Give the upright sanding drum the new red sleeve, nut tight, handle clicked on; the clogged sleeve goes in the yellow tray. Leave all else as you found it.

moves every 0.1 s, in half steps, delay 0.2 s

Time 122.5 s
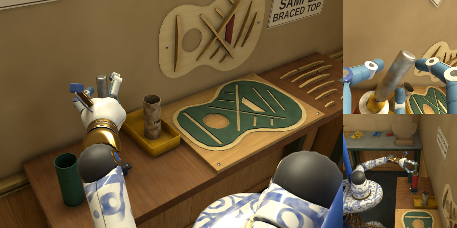C537 R466608416490503599600499510055t500465646i530517647m469518646e507639287

R503484470492500500500e508506496
R503470472482500497500e491462488
R501454480470502497500e475394471
R500440492462502496500
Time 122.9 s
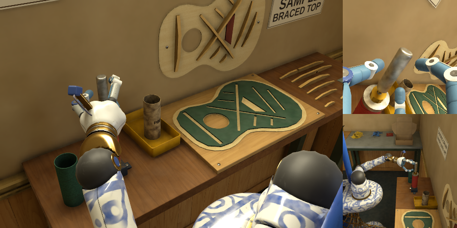C537 R467606410490506599599500510055t500465646i530517647m469518646e510642286

R500430500456500496500
R500426504454500496500
R502426504454500496500
R500432506454500496500
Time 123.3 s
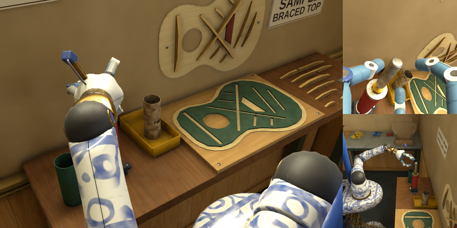C537 R467595407491533594600499510055t500465646i530517647m469518646e503613283

R500448508454500496500
R497466512454500496500
R497488516454500496500
R495506520452500496500
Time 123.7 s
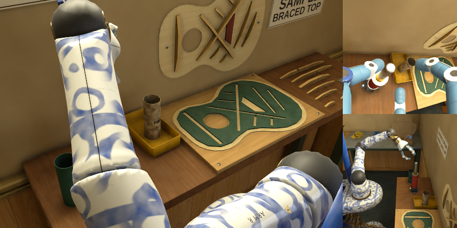C537 R467582408493563577600499510055t500465646i530517647m469518646e499581293

R495518522452500496500
R493522522452500498500
R493524522452500498500e489456600
R495524524452500498500
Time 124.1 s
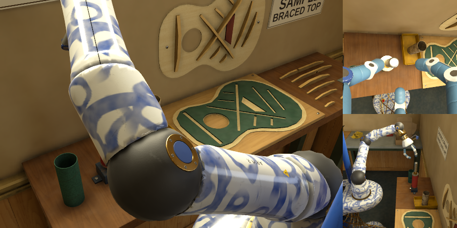C537 R466582411496586550600499509055t500465646i530517647m469518646e498563311

R495522522456500498500
R497520520460500496500
R497516514470500499500e504484576
R498510510480500501500e512484551
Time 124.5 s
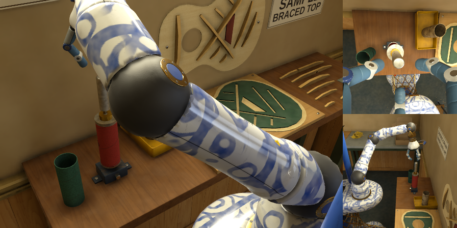C537 R465587414499598518600500509055t500465646i530517647m469518646e496555333

R500504504488500499500e509490530
R500502502
hold
hold
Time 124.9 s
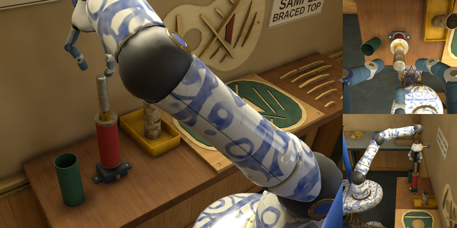C537 R464590416500600500600500509055t500465646i530517647m469518646e497552345

R500502500i499500500
R500514500t500506500i494497500m505497500
R500530500t500511500i490494500m510494500
R500554500t500511500i489494500m510494500
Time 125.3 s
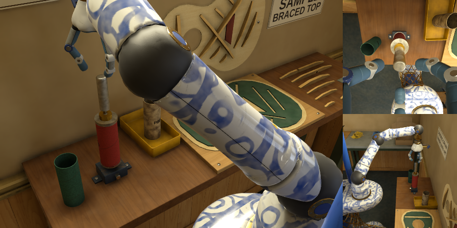C537 R464590416500600500600500509055t500465646i530517647m469518646e497552346

R500572500t500512500i489494500m510494500
R500562500t500511500i489494500m510494500
R500540500t500512500i490494500m510494500e489516487
R500518500t500499500i494497499m504498500e492510492
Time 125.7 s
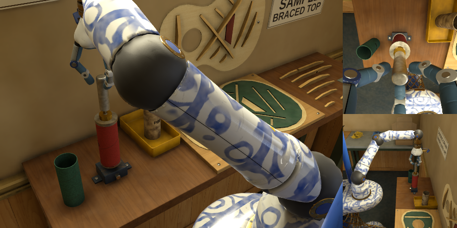C537 R464601416500600500600500509030t500477646i520511647m479512647e495555342

Rt500504497i492496495m507496496e496504496
Rt500510494i485492490m514492491
Rt500517492i480489487m520489488
Rt500515492i481490488
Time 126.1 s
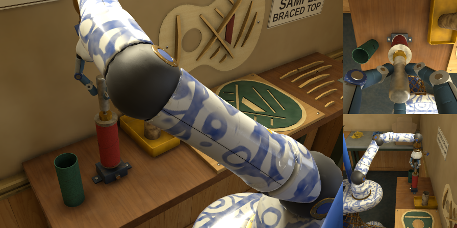C537 R464606416500600500600500509021t500481647i515508648m483509648e494556341

Rt500515493m519490489
Rt500519490i476487484m524487484
Rt500531479i463479466m538478466
R502500500t500540468i455474448m545474448
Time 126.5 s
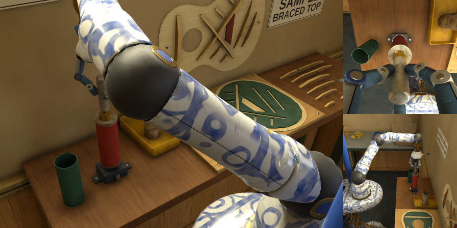C537 R464607416500600500600500509019t500483646i514508646m484509647e493557341

R502506500t500540467i455474446m545474447
R500512500t500539468i455474447
R500516498
R502520500t500538469m545473449
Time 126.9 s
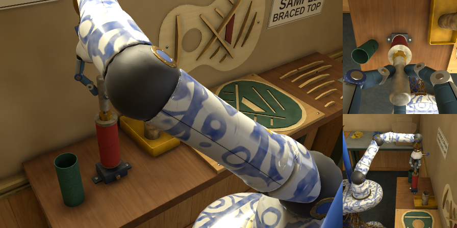C537 R464607416500600500600500509017t500484645i514508646m485509646e493557341

R502522500
hold
hold
R502512500
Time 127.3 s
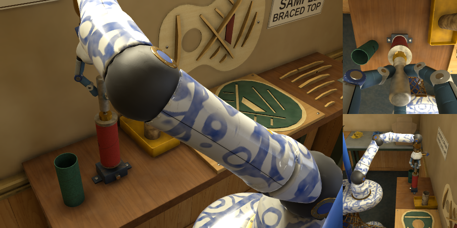C537 R464608416500600501600500509017t500484644i514507645m485509645e493557341

R502506500
R502500498
R502496498
hold
R502496500
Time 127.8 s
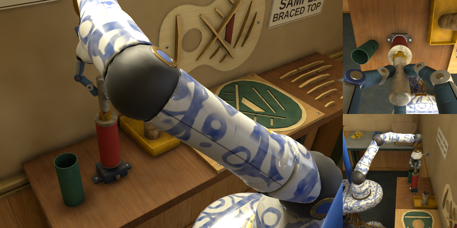C537 R464607416500600500600500509017t500484645i514507645m485509645e493557341

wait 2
R502498498500498500500t500522487i471484479m528483480
R502500498t500499500i499500500m501500500
Ri501500500m500501500
Rt500499500i501501500m499501500
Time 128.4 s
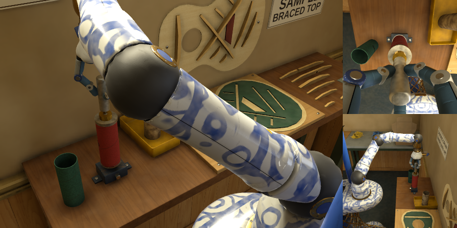C537 R464607416500600500599500510018t500483645i514507646m485509646e494556341

R500500500t500500499i500501499
R500498500t500499499i501501499m498501499
R500488500t500491500i509506500m492505500
R500472500500502502500t500482501i516510500m486508500
R502450500t500479501i518511500m484509501
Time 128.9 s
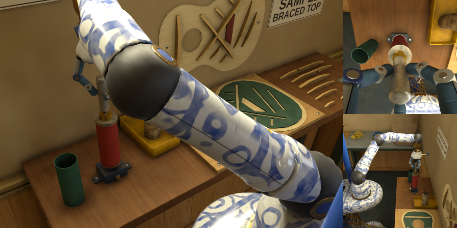C537 R464607416500600500599500510025t500480645i518509646m482511646e494556341

R502432500t500481501i516510500m484509501e513486517
R508418502t500487501i512507501m487507501e517480525
R516414507e534460534
R524418509m496502500e546450536
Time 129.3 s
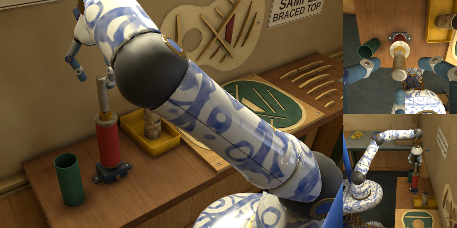C537 R464595416500600500600500509068t500457646i536521646m465521647e496554343

R526428509i501501500e540462534
R518448509e527476527
R510470506e517486519
R504486502
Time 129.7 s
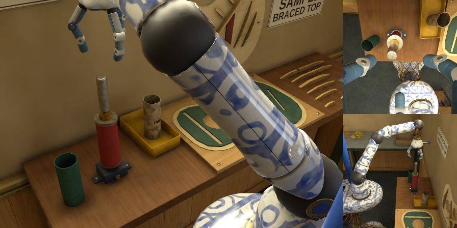C537 R469578418500600501600500509080t500452647i541524647m459524647e504545350

hold
hold
R500500500
hold
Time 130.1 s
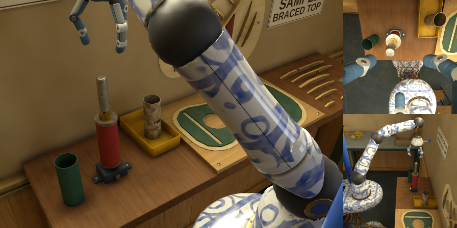C537 R470575418500600500600500509080t500452647i541524647m459524647e507543352

hold
hold
hold
hold
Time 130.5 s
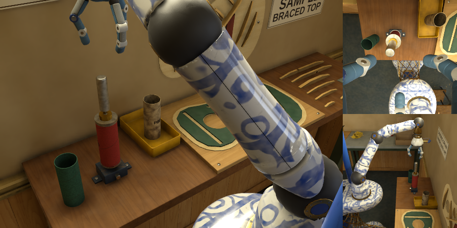C537 R470575418500600500600500509080t500452647i541524647m459524647e507543352

hold
hold
hold
hold
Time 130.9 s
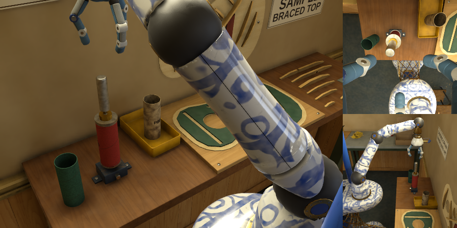C537 R470575418500600500600500509080t500452647i541524647m459524647e507543352

done
